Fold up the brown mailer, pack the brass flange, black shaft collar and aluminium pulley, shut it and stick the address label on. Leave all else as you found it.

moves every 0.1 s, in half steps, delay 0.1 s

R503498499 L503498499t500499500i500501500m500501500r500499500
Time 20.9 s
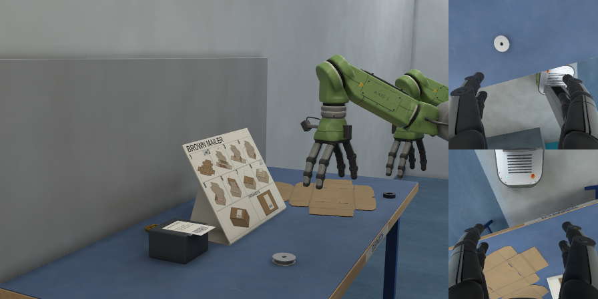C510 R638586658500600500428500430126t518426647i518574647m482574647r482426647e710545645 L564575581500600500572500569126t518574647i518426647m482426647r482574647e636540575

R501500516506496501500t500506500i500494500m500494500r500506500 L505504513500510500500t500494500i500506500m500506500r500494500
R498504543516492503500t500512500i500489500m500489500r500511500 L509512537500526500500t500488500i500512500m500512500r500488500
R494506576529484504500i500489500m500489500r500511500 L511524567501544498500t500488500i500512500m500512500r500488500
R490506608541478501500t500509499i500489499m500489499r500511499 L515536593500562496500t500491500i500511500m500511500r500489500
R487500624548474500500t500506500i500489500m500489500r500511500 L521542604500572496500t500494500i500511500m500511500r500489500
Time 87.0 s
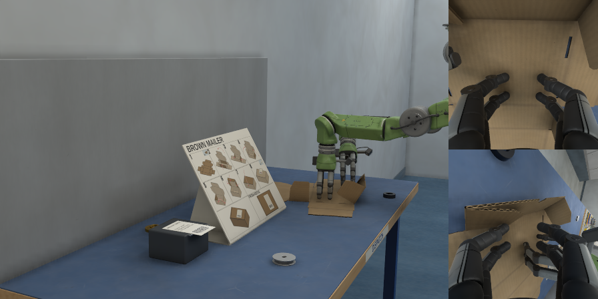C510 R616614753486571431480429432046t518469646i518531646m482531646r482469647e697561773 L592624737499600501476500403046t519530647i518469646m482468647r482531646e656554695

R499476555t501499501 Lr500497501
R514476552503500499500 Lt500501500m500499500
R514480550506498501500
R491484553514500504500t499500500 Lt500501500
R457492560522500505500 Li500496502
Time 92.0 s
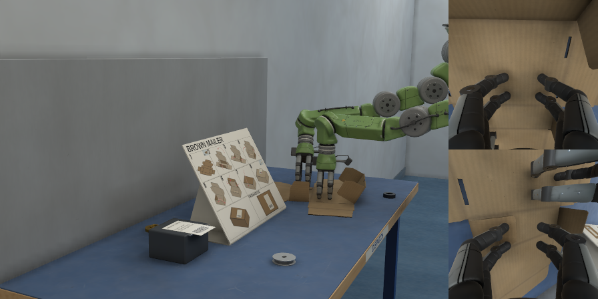C510 R576619761487585448481447418046t519469647i518531646m482531646r482469647e656547779 L592624737499600500476500403047t519531646i518468646m482470646r482530646e657554695

R499502502t500499500 Lm500499501
R499502502 Lr500497501
Li500495503m500498501
Lt499500501r500497501
R498498504 Li500495503
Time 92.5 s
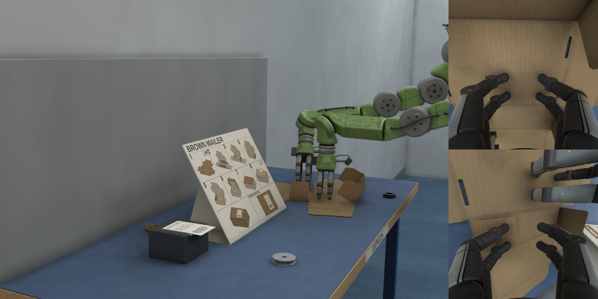C510 R576619761487585448481447418046t518469646i518531646m482531646r482469647e657547778 L592624737499600501476500403047t519531646i518468646m482470646r482531646e657554695

R508478517503502499500t500499501
R516460533505504498500 Lr500498501
R518466548515502496500 Lm500497501
R513482554527500493500
R507496538534500489500
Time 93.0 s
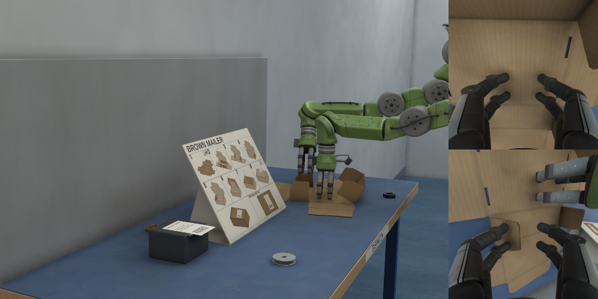C510 R579612769488589456478454414047t518468647i518531646m482531646r482469647e661547779 L592624737499600500476500403046t518531647i518469647m482469647r482531647e656554695

R502504519535500490500
R504508511535500490500
R508508510535500490500
R511506514535500490500 Lt500500499m500497500
R512504517533500491500
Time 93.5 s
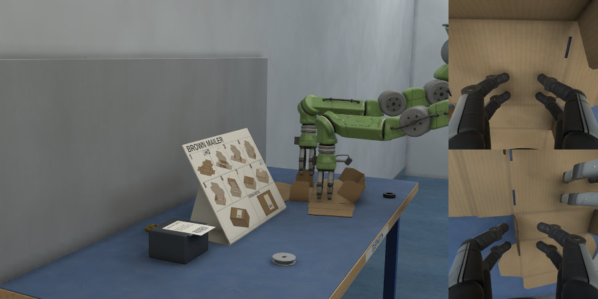C510 R582612775496599487475486404047t518468647i518531646m482531646r482469647e660546774 L592624737500600500476500403046t518531647i518469647m482469647r482531647e656554695

R508502512522500495500
hold
hold
Li500495502m500501500r500498500
Rm500491500r500509499
Rm500490499r500511499 Lm500502500
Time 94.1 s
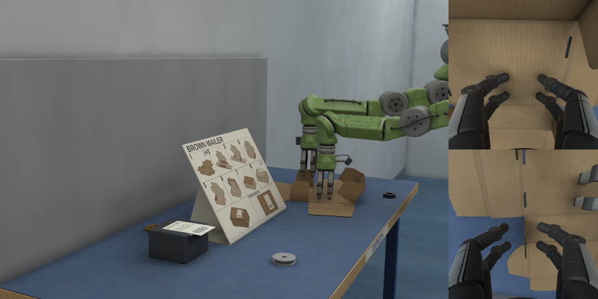C510 R584613778499600500475500403047t518468647i518531646m482531646r482469647e660546771 L592624737499600501476501403046t518531646i518469647m482467647r482531646e657554695

Rm500489498r500512498 Lr500498501
Rm500489498r500511498 Lm500502500
Rm500490498r500511497
Rm500490498r500510497 Lt500500501
Rm500490498r500510498 Lm500503500
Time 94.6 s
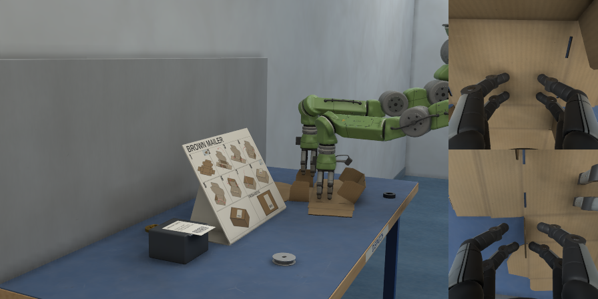C510 R584613778499600500475500403047t518468647i518531646m482515644r482486644e660546771 L592624737499600501476501403046t518531646i518469646m482468646r482532646e657554695

Rm500491498r500509498 Lt501500501
Rm500491498r500509498
Rm500491497r500509497 Lm500503500
Rm500490497r500510497
Rr500511495
Rr500512494
R500500500 Lm500503500
R512492497r500512493 Li500494502r500497501
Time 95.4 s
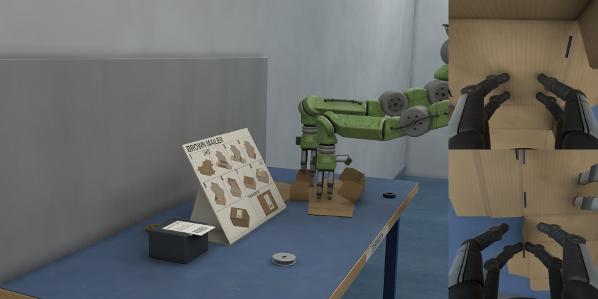C510 R584613778499600500475500403047t518468647i518531646m482508644r482494643e660546771 L592624737499600500475500403046t519531647i518469646m482468647r482531646e656554695

R527486495 Li500494503
R535488492
R541492488 Lt500501500
R548498487
R551502488
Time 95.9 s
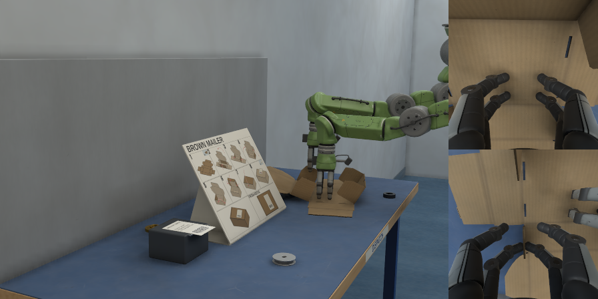C510 R591610776499600500475500403047t518468647i518531646m482509645r482494643e668549770 L592624737499600500475500403046t519531647i518469647m482470647r482531647e657554695

R552510486 Li500493502
R550518487
R544524489
R537528491 Lm500500501
R533532491
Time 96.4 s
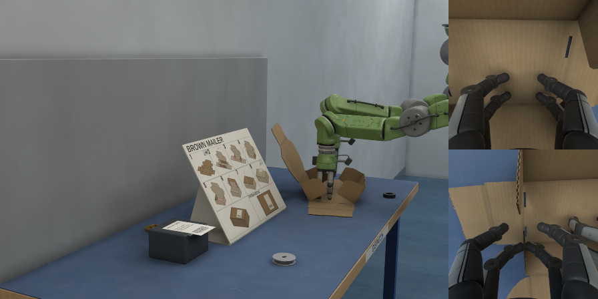C510 R604612773499600500475500403047t518468647i518531646m482509645r482495642e681554768 L592624737499600500475500403046t519531647i518469646m482470646r482531646e657554695

R526532492
R515520496 Lt499501500m500499500
hold
R502504501
Li500494503m500499500r500498501
hold
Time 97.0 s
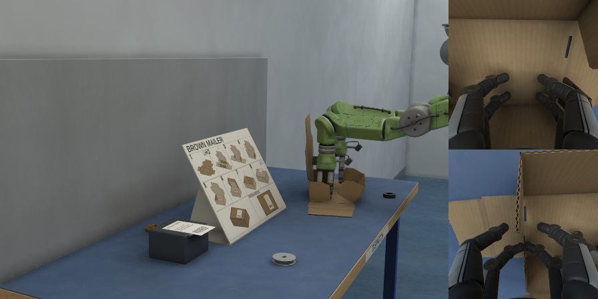C510 R610617771499600500475500403047t518468647i518531646m482509645r482495642e687557767 L592624737499600500475500403047t518531646i518468646m482470646r482531646e657554695

Rt500513501i500494502r500510497 Lt500501500m500498501
Rt500519497i500486497
Rt500520496r500510496
Rt500520493i500486496r500512494
Rt500517494i500487495 Lt501500500
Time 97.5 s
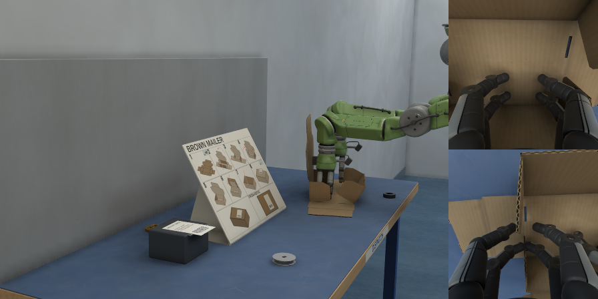C510 R610617771499600500475500403019t518485645i518521645m482509645r482495643e687557767 L592624737499600501475500403047t518532646i518469646m482470647r482531646e657554695

Rt500516495i500488496r500512493 Lm500497500
Rt500511496i500489496 Lr500499501
hold
hold
Rt500510495r500508496
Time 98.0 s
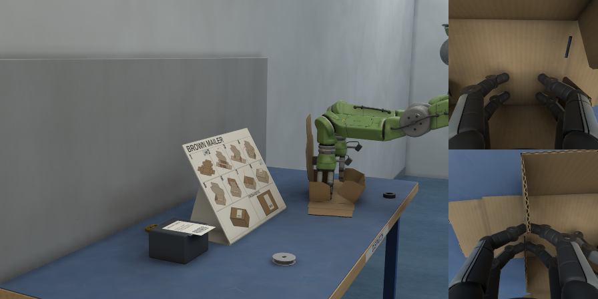C510 R610617771499600500475500403000t518500642i518514643m482510645r482496643e687557767 L592624737499600501475500403047t519532646i518469646m482468647r482531646e657554695

Rr500512494
Rr500512493
hold
Ri500488495 L497502501500500500500
hold
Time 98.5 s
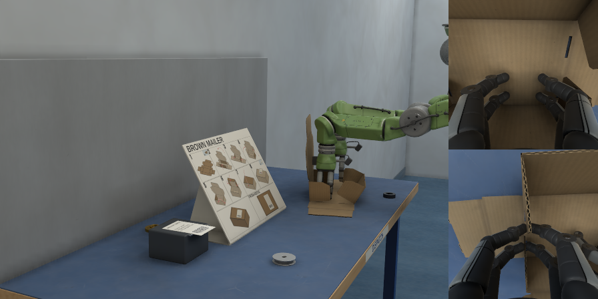C510 R610618771499600500475500403000t518501642i518515644m482510645r482496642e687557767 L592624737500600501475500403047t519532646i518469647m482468647r482531647e657554695

R501504498 Lm500501500
Lr500501500
Li500497500r500501499
L503498499500500500500m500501500
Li500498500
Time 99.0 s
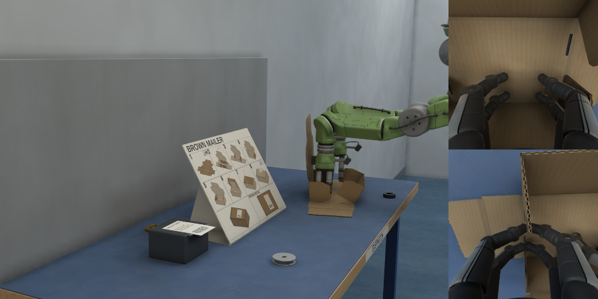C510 R609618771499600500475500403000t518501642i518515644m482510645r482496642e687557767 L592624737500600501475501403049t519532646i518466648m482468647r482531647e656553695

Li500500499
Li500504499
Lt500501500i500502499m500498500r500502500
R496514500 Li500501499
R488528501
R488538503
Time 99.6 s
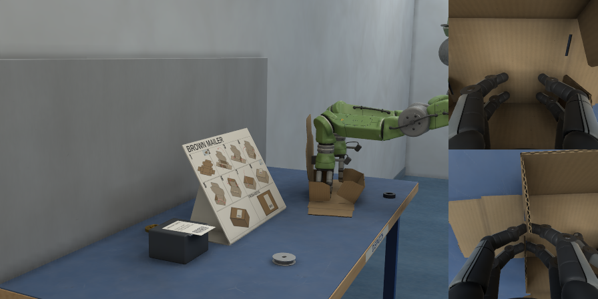C510 R609618771499600500475500403000t518501642i518515643m482510645r482496642e687557767 L592624737500600501475501403049t519532646i518467647m482468647r482532646e656553695

R491546505
R497544503
R499538502
R504532500503500503500r500504500
R507524499504500511500r500507500 L503498499
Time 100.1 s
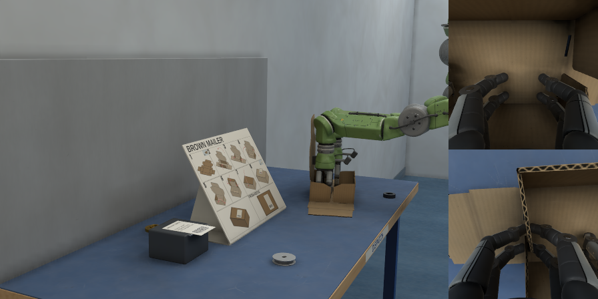C510 R606625772499600500475499403000t518502641i518515643m482511645r482497640e683558768 L592624737500600501475501403050t519532646i518467647m482467647r482533646e656553695

R507524499504500520500r500506500 L503480497497498501500
R509522500508500526500r500507500 L507456494
R508522501507500519500r500509498 L510434493
Rr500511495 L510422492
L510424478
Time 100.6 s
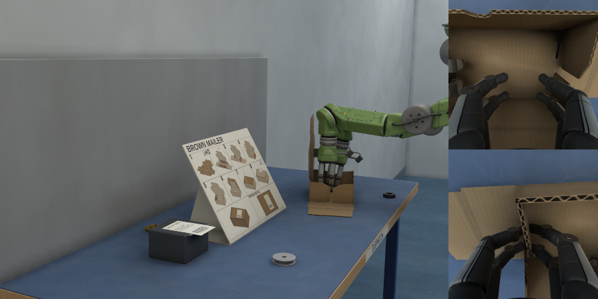C510 R606625772482598503475499403000t518502641i518515642m482510645r482495644e694563767 L593615736499600500476500403050t519532646i518467647m482467647r482533646e658551694

L507432461499500497500
L500454438502498496500
L489476418504498495500
L474492411513494495500
L464496415522490495500
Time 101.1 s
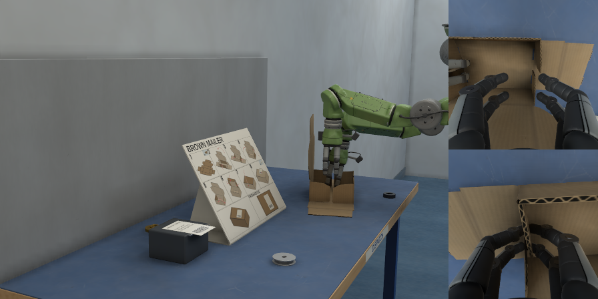C510 R606625772482598503476499403000t518502641i518515641m482510645r482496644e694563767 L594600723500600502477502403050t519532646i518467647m482467647r482533646e662547687

L459500416527486495500
L460502414527486495500
L464508409522486495500
L470518407519486498500
L475534414513486500500
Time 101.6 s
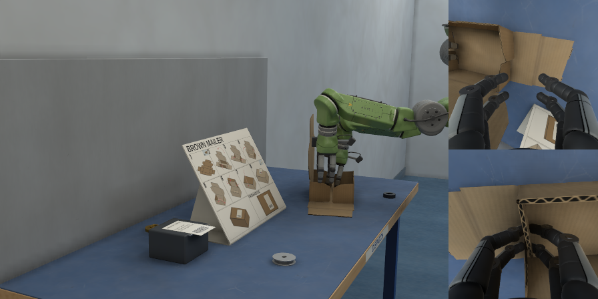C510 R606625772482598503476499403000t518502641i518515641m482510645r482496644e694563767 L584600699503597526489526404050t519532646i518467647m482467647r482533646e658547674

L480548427509486500500
L485566447506488501500
L488576464501490503500
L493554481
L498520495497496501500
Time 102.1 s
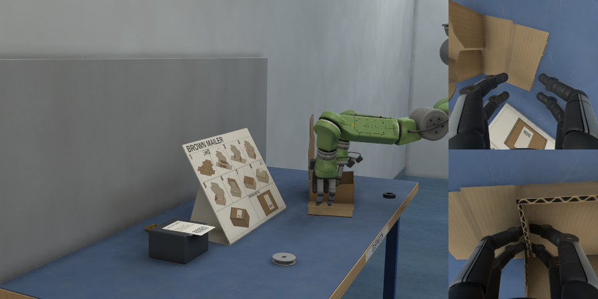C510 R606625772482598503476499403000t518502641i518515641m482510645r482496644e694563767 L579614681501594535500535406050t519532646i518467647m482467647r482533646e655553666

hold
hold
hold
hold
L501498503
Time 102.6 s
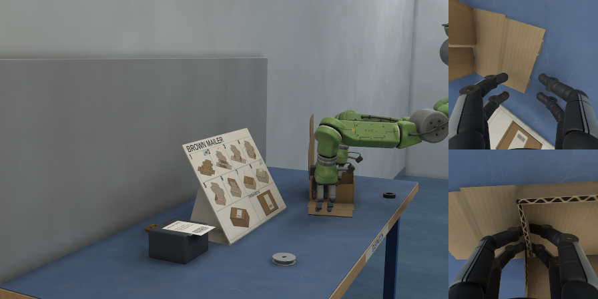C510 R606625772482598503476499403000t518502641i518515641m482510645r482496644e694563767 L578617680500594534501534406050t519532646i518467647m482467647r482533646e655554666

L503496503
hold
hold
L501504503m500501500
L504518506500498500500t500498500i500503500m500503500r500497500
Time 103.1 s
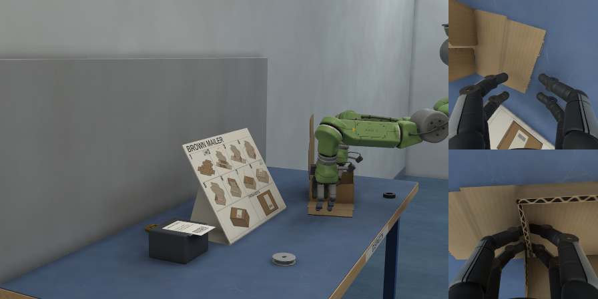C510 R606625772482598503476499403000t518502641i518515641m482510645r482496644e694563767 L579617681499594534501534406050t519532646i518467647m482467647r482533646e656554666

L506530511500496500500t500493499i500510498m500510498r500490498
L506528516t500498500i500503500m500503500r500497500
L506520520500498500500t500501500i500499500m500499500r500501500
L507510527i500496501
L506504531502500501500
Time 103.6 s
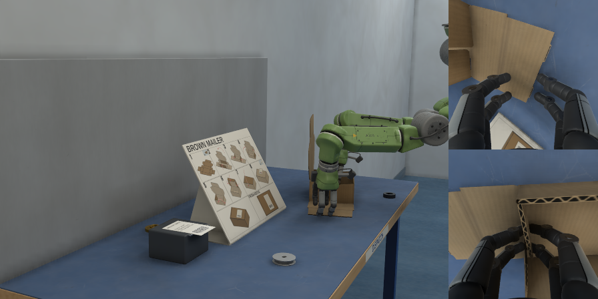C510 R606625772482598503476499403000t518502641i518515641m482510645r482496644e694563767 L580623684499594534503534406044t519530646i518470646m482471646r482529646e657556667

L504500520511498501500
L504500506524498500500
L503500497539500500500t500494499i500507499m500507499r500492499
L504500495549500503500t500492499i500509498m500509498r500490498
L504500495549498503500
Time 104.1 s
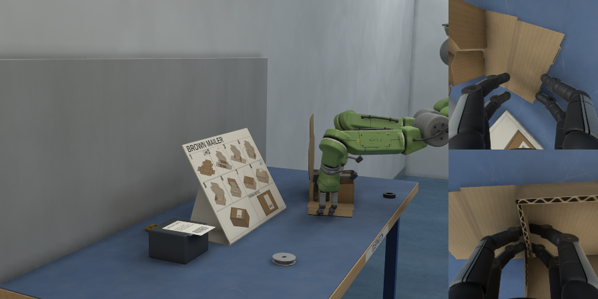C510 R606625772482598504476499403000t518502641i518515641m482510645r482496644e694563767 L581621686498585552503552415049t518536646i518472646m482472646r482529646e658556665

L503500497546500501500m500504499
L503494503535500501500t500494501i500493502m500493502r500507502
L502484510522498499500
L503476512518498499500t501491500
L504470515517498501500t501487499i500496500
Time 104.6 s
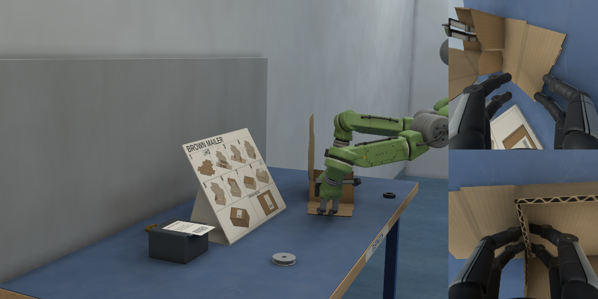C510 R606625772482598504476499403000t518502641i518515641m482510645r482496644e694563767 L581617684497567574502574433054t518541648i518471647m482471646r482529646e654556658

L506468520518498499500t501484499
L508468526521498498500t501482498m500499500e507502499
L511470534519500498500t501482498e511506505
L513474543516500499500t501484498
L512478551513498500500t501493499
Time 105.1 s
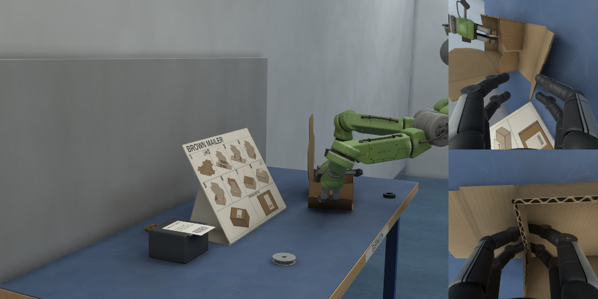C510 R606625772482598504476500403000t518501641i518514642m482510645r482496644e694563767 L582607688497558582501582442039t518523645i518469646m482469647r482531647e656555658

L510480546t501501501
L507490527t500508501
L503498512t499510502r500502501
Lt499509501r500503501
Lr500503501
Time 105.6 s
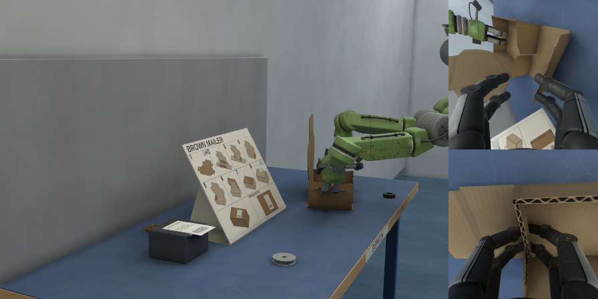C510 R606625772482598504476499403000t518501641i518514642m482510645r482496644e694563767 L584603695496554584502584446041t519526646i518469646m482469647r482530646e660556661

L501504503503500499500t500506501
Lt500506501
L498504495t500507501
L493504477498502499500
L490512460494502499500t500507501
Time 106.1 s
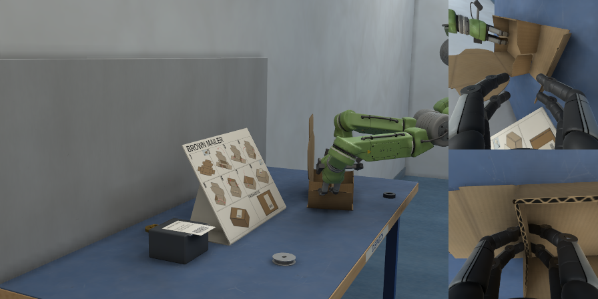C510 R606625772482598504476499403000t518501641i518514642m482510645r482496644e694563767 L583603693496554584502584446045t519530646i518469646m482469647r482533647e659555660

L486528450485502500500
L486546454478500499500r500496499
L489558466472500498500t499500500
L494560484471500500500t500497500
L497550501476500500500t500496499
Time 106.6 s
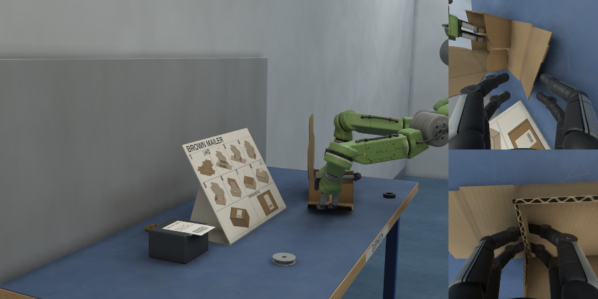C510 R606625772482598504476499403000t518501641i518514642m482510645r482496644e694563767 L580614682498568574502574432050t518535647i518469646m482469647r482532647e654555657

L501532512
L503514517502498501500
L506498516514498502500
L503482508519500502500
L502470501522500501500
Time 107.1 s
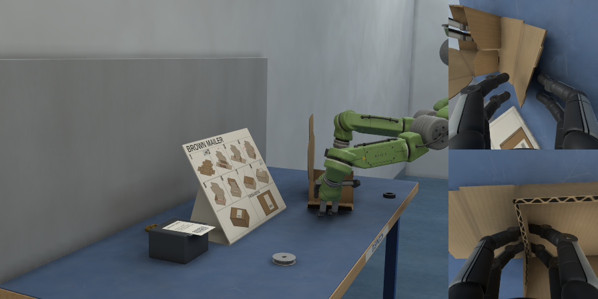C510 R606625772482598504476499403000t518501641i518514642m482510645r482496644e694563767 L581619685497568573502573432047t518531646i518469646m482469647r482532646e655558659

L502462501526500501500
L504458506529500500500
L503456512532500502500
L506454520532500502500
L509452528526500501500
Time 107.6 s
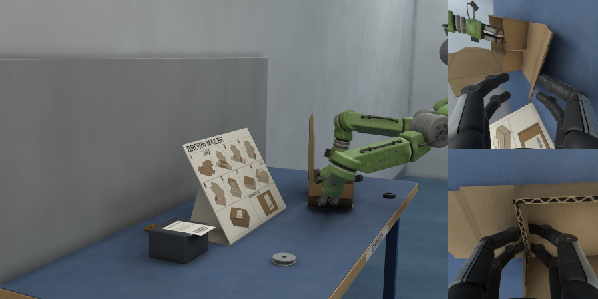C510 R606625772482598504476499403000t518501641i518514642m482510645r482496644e694563767 L582608687496547588501588453047t518532646i518469646m482469647r482532646e654556655

L508452530518502499500t500499501
L507458527513502500500
L504474520511500501500t500497500
L501500507509500500500
L498522495507500499500
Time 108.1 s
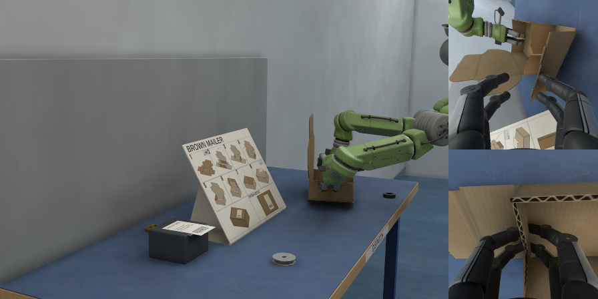C510 R606625772482598504476499403000t518501641i518514641m482510645r482496644e694563767 L584597693496534594501594466048t518533647i518469646m482469647r482532646e656555657

L496544485504500500500
L498546486t500498500
L499526493t500499500
L500506500
L501500503500500500500
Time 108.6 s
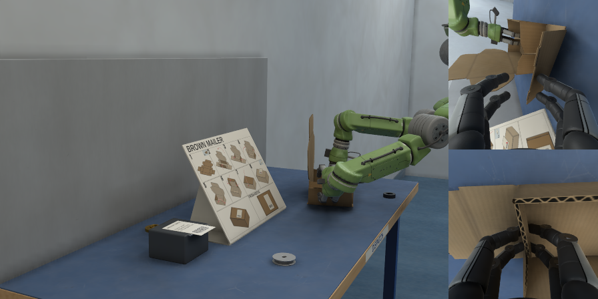C510 R606625772482598504476500403000t518501641i518514641m482510645r482496644e694563767 L583605690497531595501595469045t518530647i518469646m482469647r482532646e652556654

hold
Lt500501500
L502492510t501500500i500505500m500505500r500495500
L508476526500502500500t501500500i500510500r500490500
L516464542500506500500t500499500i500506500m500505500r500490500
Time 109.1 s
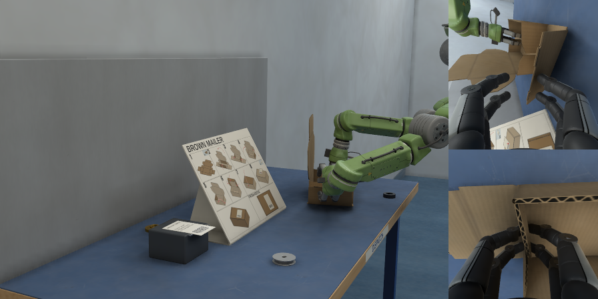C510 R606625772482598504476500403000t518501641i518514641m482510645r482496644e694563767 L583604692497531595501595469044t519530647i518470646m482471647r482530647e652556655

L520460553500508500500t499500500i500505500m500505500r500495500
L523462555500510500500i500503500m500505500r500497500
L525470555503512499500t500496499i500505499m500504499r500496499
L525480555503514499500t501488497i500515495m500514495r500485495
L525488555501514498500t501479494i500526489m500525489r500474489
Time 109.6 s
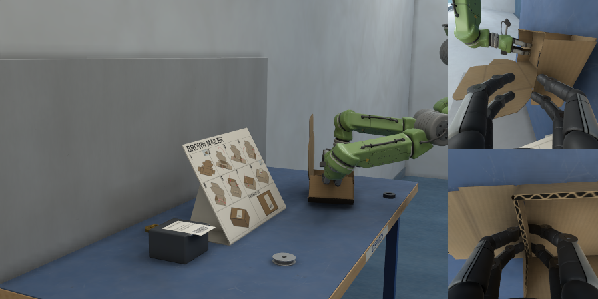C510 R606625772482598504476499403000t518501641i518514641m482510645r482496644e694563767 L590594705505531595498595469034t518529646i518479646m482478646r482521646e659555661

L524494553498514499500t500475491i500532484m500532484r500468484
L523498550496512500500t500481493i500522489m500524489r500479489
L523504550490512502500t500509506i500480509m500485507r500517507
L520506547488510503500t500511506i500478510r500518507
L518510539481508502500i500479508m500484505
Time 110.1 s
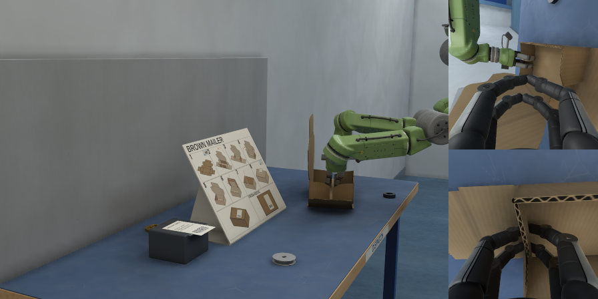C510 R606625772482598504476499403000t518501641i518514641m482510645r482496644e694563767 L597594719516537591493593464003t519514644i518495641m482491643r482508643e661555667

L514518533472508505500t500505501m500492502
L506518511478506505500
L494512469502502501500i500499500r500501500
R505524498502500501500 L487514441517500497500
L486530443515500496500
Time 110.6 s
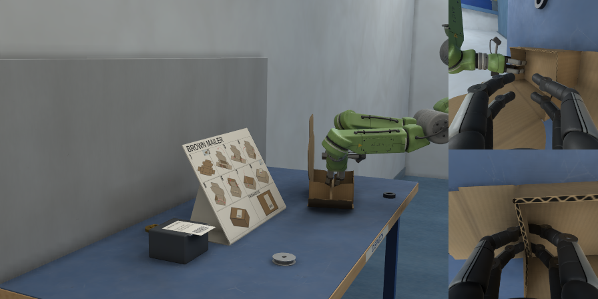C510 R606625772482598504476499403000t518501641i518514641m482510645r482496644e694563767 L598598720520547586489588455027t519522647i518478647m482478647r482522647e662555669

L491540467503500499500r500499500
L499542497486500502500
Rr500507496 L505532518473500507500t500499500
Rr500508495 L506516520465500510500
Rr500511494 L506504516464498512500
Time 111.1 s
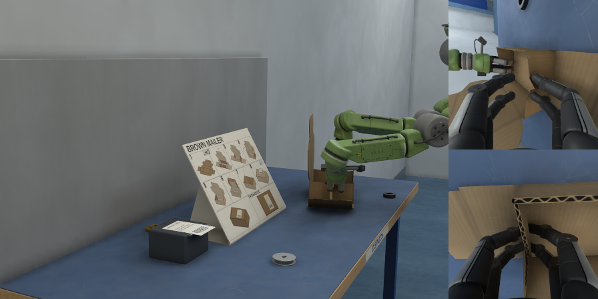C510 R606625772482598504476500403000t518501641i518514641m482510645r482495644e694563767 L597607716519554582487584447027t519521647i518478647m482478647r482521647e660557667

Rr500512493 L505500513464498512500
L504502511464500512500
L502502510466500513500
L504504511466498513500
L504506511466498513500
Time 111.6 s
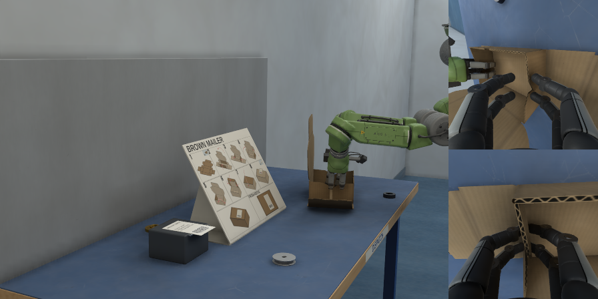C510 R606625772482598504476499403000t518501641i518514641m482510645r482496643e694563767 L598609718510580559479559422026t519521647i518478647m482478647r482521647e668557672

L502506510465498515500
L502508510465498515500
L502512510467496516500
L503514508468496518500
L504516506469496521500
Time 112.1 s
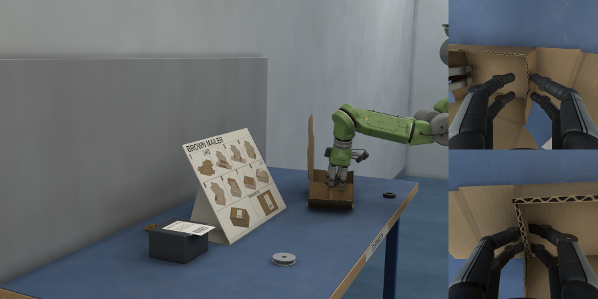C510 R606625772482598504476499403000t518501641i518514641m482510645r482496643e694563767 L599611719496595530475528407026t519521647i518478647m482478647r482521647e673558676

L504522506471494524500
L504532506479494528500
L505538504485494533500
L504534502491496529500
L502518501
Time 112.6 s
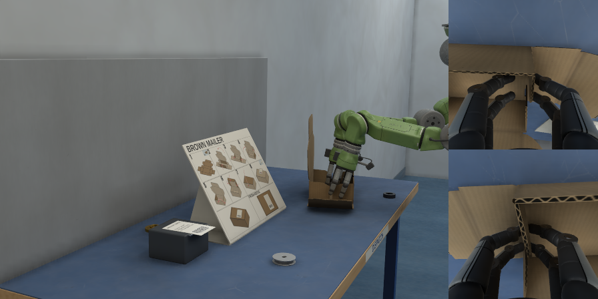C510 R606625772482598504476499403000t518501641i518514641m482510645r482496643e694563767 L599619720470595508477501403026t519521647i518478647m482478647r482521647e683563677

L500506500498500504500
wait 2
L500500500
hold
L501500498
hold
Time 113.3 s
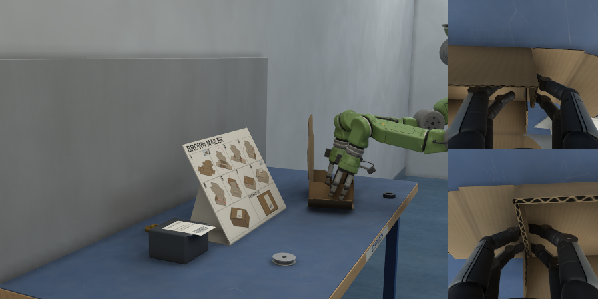C510 R606625772482598504476499403000t518501641i518514641m482510645r482496643e694563767 L599620720467594507477500403026t519521647i518478647m482478647r482521647e686564676

hold
hold
L495472502497500479500t500505500i500495500m500496500r500505500
L491440500492500459500t500511500i500490500m500490500r500511500
L486416496494500455500t500516500i500485500m500485500r500516500
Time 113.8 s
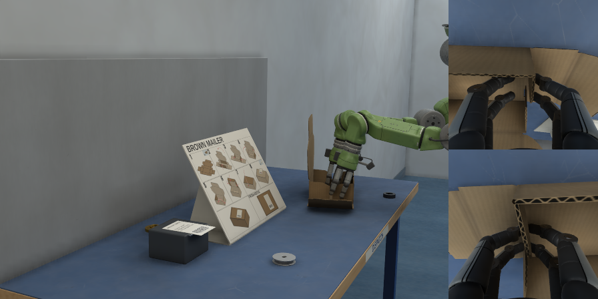C510 R606625772481598504476499403000t518501641i518514641m482510645r482496643e694563767 L599616720476597506477500403031t519523647i518477647m482477647r482523647e683563677

L482408485499500460500t500518500i500482500m500482500r500518500
L479418469506502472500t500518500i500481500m500481500r500519500
L475438449516502483500t500518500i500481500m500481500r500519500
L470454427525500489500i500486500m500486500
L464466409530500492500
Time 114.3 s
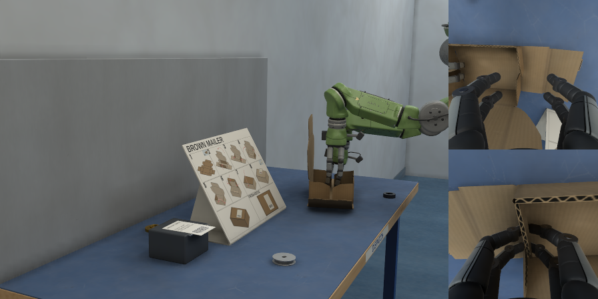C510 R606625772482598504476499403000t518501641i518514641m482510645r482496643e694563767 L595596711502599513477513403083t519550647i518451647m482451647r482549647e666548681

L466484405535498492500
L468496411536494492500
L467508423540488494500r500501500
L464518435545480494500
L464524444546476495500
